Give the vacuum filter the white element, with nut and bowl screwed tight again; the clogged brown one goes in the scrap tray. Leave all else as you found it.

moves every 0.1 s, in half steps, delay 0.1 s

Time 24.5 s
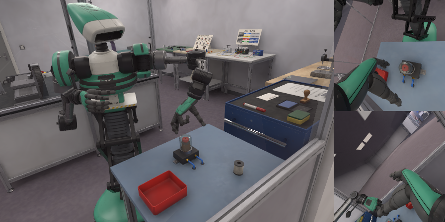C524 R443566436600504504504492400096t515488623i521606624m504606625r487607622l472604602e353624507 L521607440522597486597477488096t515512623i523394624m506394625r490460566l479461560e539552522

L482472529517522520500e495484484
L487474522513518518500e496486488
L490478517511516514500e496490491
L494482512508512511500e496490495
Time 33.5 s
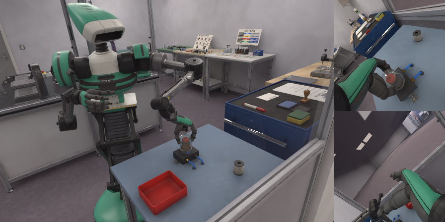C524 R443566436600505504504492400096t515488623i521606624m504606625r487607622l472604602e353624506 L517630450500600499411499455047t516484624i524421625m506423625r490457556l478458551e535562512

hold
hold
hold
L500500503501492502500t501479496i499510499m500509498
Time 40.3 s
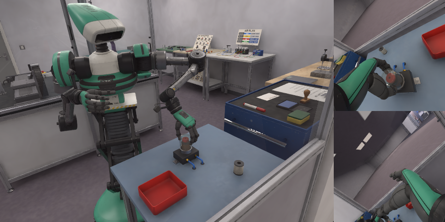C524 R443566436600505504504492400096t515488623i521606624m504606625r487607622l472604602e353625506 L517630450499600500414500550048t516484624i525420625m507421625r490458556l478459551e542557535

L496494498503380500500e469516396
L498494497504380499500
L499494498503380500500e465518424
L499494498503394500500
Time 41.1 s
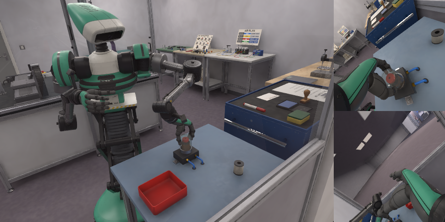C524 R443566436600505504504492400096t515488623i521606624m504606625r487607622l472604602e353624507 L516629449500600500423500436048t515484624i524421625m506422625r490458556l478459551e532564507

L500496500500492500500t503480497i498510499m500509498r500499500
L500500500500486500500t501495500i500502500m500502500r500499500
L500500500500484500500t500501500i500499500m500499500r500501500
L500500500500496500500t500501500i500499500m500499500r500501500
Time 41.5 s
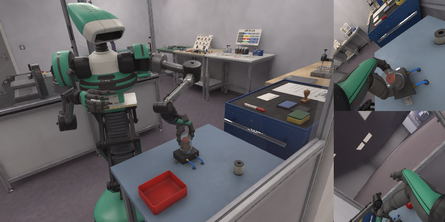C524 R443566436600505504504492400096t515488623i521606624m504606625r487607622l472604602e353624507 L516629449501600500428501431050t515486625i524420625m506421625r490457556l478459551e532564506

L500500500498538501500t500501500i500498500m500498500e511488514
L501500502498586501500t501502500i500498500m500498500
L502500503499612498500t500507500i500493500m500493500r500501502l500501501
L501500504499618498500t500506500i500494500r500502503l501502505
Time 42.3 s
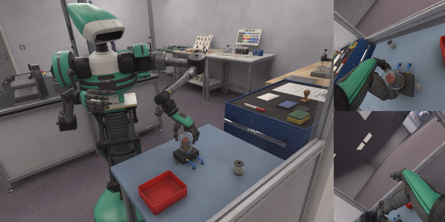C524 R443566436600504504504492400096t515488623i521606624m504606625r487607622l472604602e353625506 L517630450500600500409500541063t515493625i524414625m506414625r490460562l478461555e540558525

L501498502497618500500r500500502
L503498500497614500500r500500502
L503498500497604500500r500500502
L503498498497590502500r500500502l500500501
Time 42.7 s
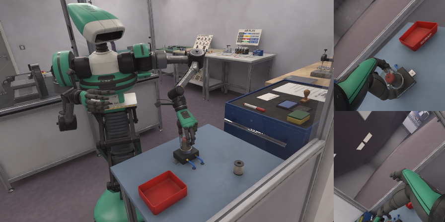C524 R443566436600505504504492400096t515488623i521606624m504606625r487607622l472604602e353625506 L517630450501600501467499594062t515492625i523415625m506415625r490460564l479461559e542556546

L503498498497582502500
L503498498497576502500
L505498496498574501500
L503498498498576501500
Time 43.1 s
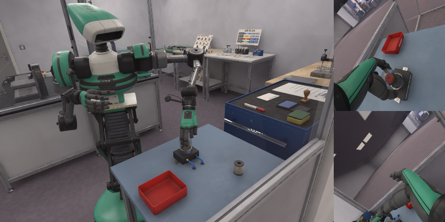C524 R443566436600505504504492400096t515488623i521606624m504606625r487607622l472604602e353625506 L517630450501600501523499597062t515492625i523415625m506415625r490460566l478461560e542555551

L502498496498582501500
L499498496498586501500
L499498496498594501500e502502433
L498500497500606500500
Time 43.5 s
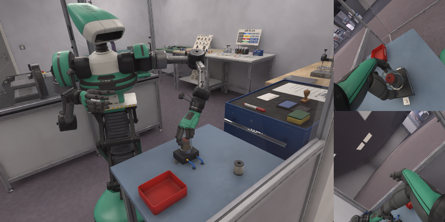C524 R443566436600505504504492400096t515488623i521606624m504606625r487607622l472604602e353625506 L517630449500600500573500569062t515492625i523415625m506415625r490460566l478461560e542556545

L499498496499614498500
L498502497500618500500
L499502498500618500500e473508388
L496500498500618500500
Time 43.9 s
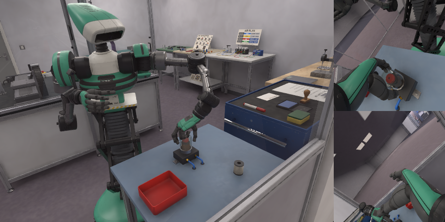C524 R443566436600505504504492400096t515488623i521606624m504606625r487607622l472604602e353624506 L517630449500600499600500496062t515492625i523415625m506415625r490460566l478461560e540558526

L497500500500618497500
L497502500500618497500
L500502500500598497500e467496440
L500500500500554497500
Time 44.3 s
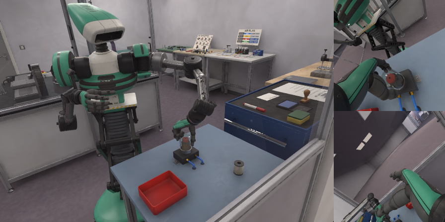C524 R443566436600505504504492400096t515488623i521606624m504606625r487607622l472604602e353625506 L517630448499600499566500425062t515492625i523415625m506415625r490460566l478461560e533559508

hold
hold
L501502502502500499500
hold
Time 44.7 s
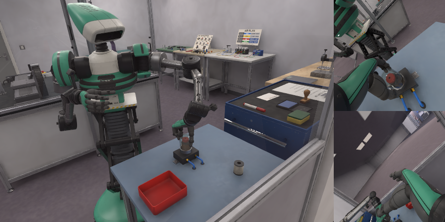C524 R443566436600505504504492400096t515488623i521606624m504606625r487607622l472604602e353624507 L517630449500600500555500416062t515492625i523415625m506415625r490460566l478461560e531558504

hold
hold
L500498500499508498500t500499500i500502500m500502500
L500498500499516498500t500493500i500508500m500508500
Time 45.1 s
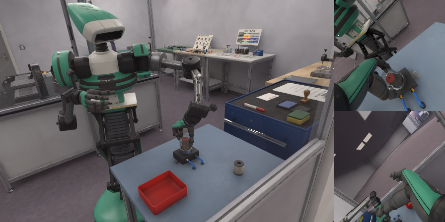C524 R443566436600504504504492400096t515488623i521606624m504606625r487607622l472604602e353624507 L517630448500600500554500416062t515492625i523415625m506415625r490460566l478461560e531558504

L498498501500518500500t500494500i500507500m500507500
L498500501500516500500t500493500i500503500m500503500r500500499l501499499
L500500500500512500500t501486498i500506499m500505498r500500497l501500498
L502500499500502500500t501475495i499511498m500510497l501500497
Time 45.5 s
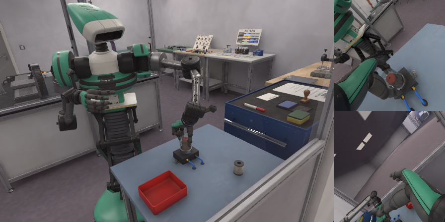C524 R443566436600504504504492400096t515488623i521606624m504606625r487607622l472604602e353624507 L516630449500600500544500410052t516486625i523419625m506421626r490460565l479461559e530558503

L503500500500460500500t501475495i499513499m500511497r500500497
L503498500500414500500t501472494i499518498m499515497r500500497l501500497
L503496500500388500500m499516496r500500497e534500562
L501494502501382502500t503472493i498517497r500500497l500500498
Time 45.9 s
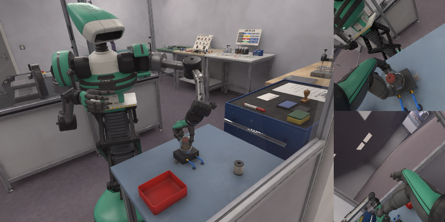C524 R443566436600504504504492400096t515488623i521606624m504606625r487607622l472604602e353624507 L517630448501600500573499432048t514484624i524420626m506422625r490460561l479461556e532559506

L501494502501380502500m500514496r500499497l500500498
L502492503500380503500
L502490503498380501500t505471493r500499498l500499498
L502490503498380501500
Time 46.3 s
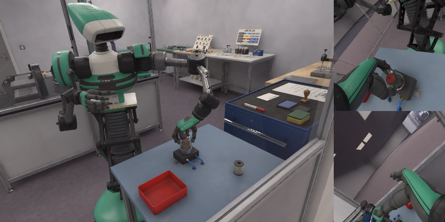C524 R443567436600505504504492400096t515488623i521606624m504606625r487607622l472604602e353624507 L517630449501600501600499507048t513485624i524421625m506422625r490459558l479461553e540558523

L501490504498384501500
L501490504498392501500r500499499l500499499
L499490506498402501500
L498488504498414501500
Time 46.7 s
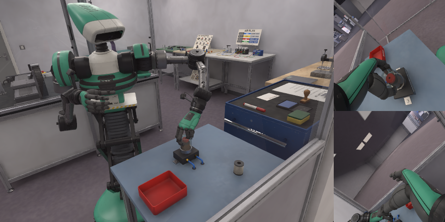C524 R443566436600505504504492400096t515488623i521606624m504606625r487607622l472604602e353624506 L518630449501600501566498575048t514484624i524420625m506422625r490459557l478459552e542556543

L498488504498420501500m500515496r499499499l500499499
L496490505498424501500
L496490505498424501500
L495490504500422500500
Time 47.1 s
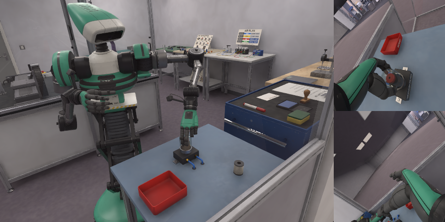C524 R443567436600505504504492400096t515488623i521606624m504606625r487607622l472604602e353624506 L518630449500600501516499599048t515484624i524420625m506421625r490458556l478458551e542555551

L495490504500416500500
L494490502500408500500
L494492502499398498500e504508436
L494492502500388500500e500506410
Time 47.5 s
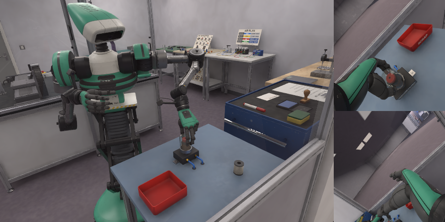C524 R443567436600505504504492400096t515488623i521606624m504606625r487607622l472604602e353624507 L517630450499600501457499590048t515484624i524420625m506421625r490458556l478458551e542556548

L496492501502384499500
L494492499502382499500
L496492498502380499500
L496492498503380500500e469510393
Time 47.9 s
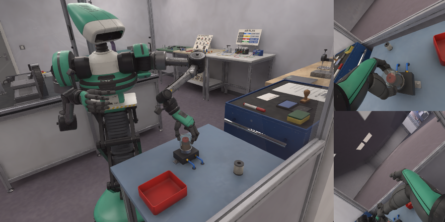C524 R443566436600505504504492400096t515488623i521606624m504606625r487607622l472604602e353624507 L517629450500600499405500531048t516484624i524420625m506422625r490458556l478458551e541558529

L496492498503380500500
L498492497503380500500
L498492497503394500500
L499492498502436499500
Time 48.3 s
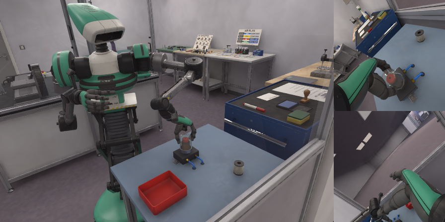C524 R443566436600505504504492400096t515488623i521606624m504606625r487607622l472604602e353625506 L516629449500600500413500451048t515485624i524421625m506422625r490458556l478458551e534561511

L500492500500476500500
hold
hold
L500496500500492500500t503481497i498511499m500509498
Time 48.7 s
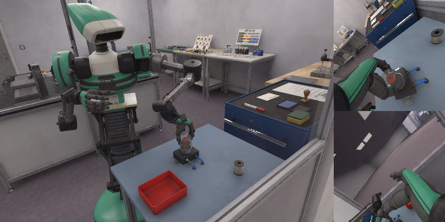C524 R443566436600505504504492400096t515488623i521606624m504606625r487607622l472604602e353625506 L516629449500600500423500436048t515485624i524421625m506422625r490458556l478458551e532563507

L500498500500484500500t501495500i500503500m500502500
L500500500500484500500t500501500i500499500m500499500
L500500500500496500500t500501500i500498500m500499500
L500500500500538500500t501501500i500498500m500498500
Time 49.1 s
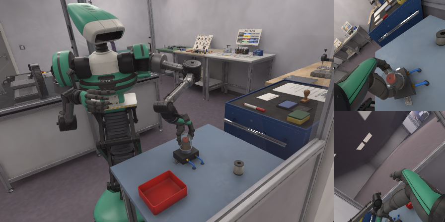C524 R443566436600505504504492400096t515488623i521606624m504606625r487607622l472604602e353625506 L516629449500600500429500430052t514487625i524419625m506421625r490458556l478458551e532564506

L501500502498584501500t501502500i500498500m500498500e522478536
L500500503497612500500t500507500i500494500m500493500r500501502l500501501
L500498503499618498500t500506500i500495500r501503503l501503503
L500500503499618498500t500503500i500499500m500497500r500501506l500501504
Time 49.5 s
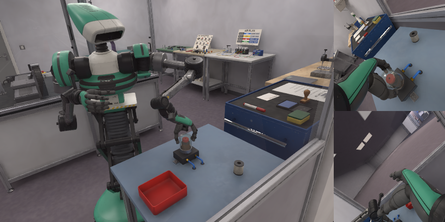C524 R443566436600504504504492400096t515488623i521606624m504606625r487607622l472604602e353624506 L517629449500600500402500481062t515492625i524415626m506416625r490458557l478459551e535561512

L501500502499616498500t500499500i500501500r500501504l501501503
L501500502497616500500l500499504
L501498502498618501500r500500502l501501504
L502498503498618501500r500500502l501501504
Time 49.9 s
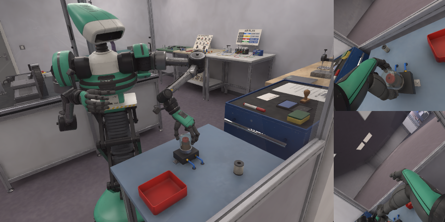C524 R443566436600504504504492400096t515488623i521606624m504606625r487607622l472604602e353625506 L517629449500600500419500558063t515492625i524415626m506414625r490460562l478460556e541558531

L501498502497616500500r500500502
L503498500497602500500r500500502l500500501
L504498499498590501500r500500502
L503498498497582502500
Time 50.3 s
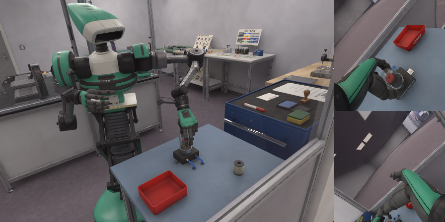C524 R443566436600505504504492400096t515488623i521606624m504606625r487607622l472604602e353625506 L517629450501600501482499598063t515492625i524415626m506414625r490460565l479461559e542556549

L503498498497578502500
L503498498498574501500
L502498496498574501500
L502500496498580501500
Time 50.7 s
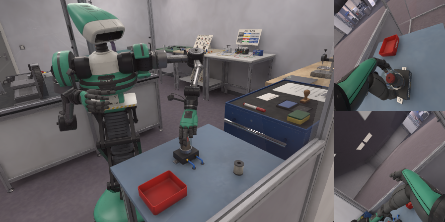C524 R443566436600505504504492400096t515488623i521606624m504606625r487607622l472604602e353625506 L517629450501600500536499593063t515492625i524415626m506414625r490460566l478461560e542555551

L500500497500586500500
L499498496500596500500e502502433
L498500497500606500500
L499498496498614501500
